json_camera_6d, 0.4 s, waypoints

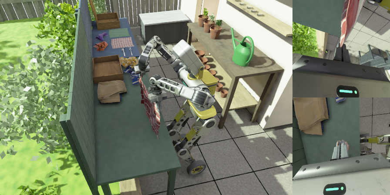R -42 -172 1678, -10 46 88, 95 -23 23, 2. L 88 84 1383, 14 93 35, 95 -23 22, 2. Base. Camera 2112, -3 -75 -66
{"right": {"position": [-0.042, -0.172, 1.678], "rotation": [-0.309, -0.857, 0.413, 0.946, -0.231, 0.227], "gripper": 0.002}, "left": {"position": [0.088, 0.084, 1.383], "rotation": [-0.288, -0.295, 0.911, 0.947, -0.228, 0.225], "gripper": 0.002}, "base": [0.000, 0.000, 0.000]}

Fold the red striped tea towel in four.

{"right": {"position": [-0.061, -0.147, 1.696], "rotation": [-0.311, -0.856, 0.413, 0.946, -0.234, 0.226], "gripper": 0.000}, "left": {"position": [0.071, 0.113, 1.398], "rotation": [-0.286, -0.297, 0.911, 0.947, -0.229, 0.223], "gripper": 0.000}, "base": [0.000, 0.000, 0.000]}
